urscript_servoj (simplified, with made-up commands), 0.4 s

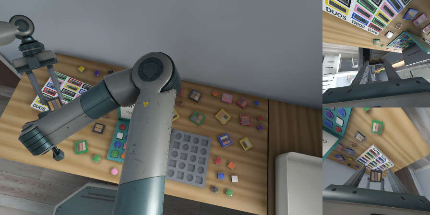R joints 98 5 -110 131 -132 77 -70, 471 106 205, 49 28 -82, -45 89 4, 80. L joints 84 33 -98 77 138 -95 69, 529 142 214, -69 -40 -60, 49 -87 2, 51. Torso joints 711. Camera 251 -254 978, 38 -2 -93, 14 -99 7
right: servoj([1.7144, 0.0814, -1.9142, 2.2810, -2.2989, 1.3467, -1.2218])
right: rq_move(95)
left: servoj([1.4668, 0.5823, -1.7046, 1.3377, 2.4081, -1.6649, 1.2105])
left: rq_move(153)
set_torso([0.711])

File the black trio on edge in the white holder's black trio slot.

right: servoj([1.6403, 0.1671, -1.8454, 2.2803, -2.2474, 1.3799, -1.0099])
left: servoj([1.5046, 0.5826, -1.6853, 1.3329, 2.2534, -1.6371, 1.0671])
left: rq_move(163)
